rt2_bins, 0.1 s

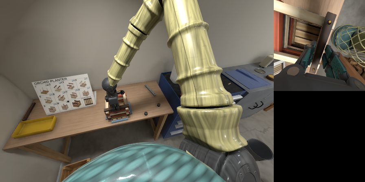R 576 -90 162, 0 0 -100, -97 23 0, 30. Base. Head -27 46. Camera 121 -37 782, 62 -32 -72, -45 -89 0

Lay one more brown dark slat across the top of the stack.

0 128 128 128 128 128 128 184 128 128 128 128 128
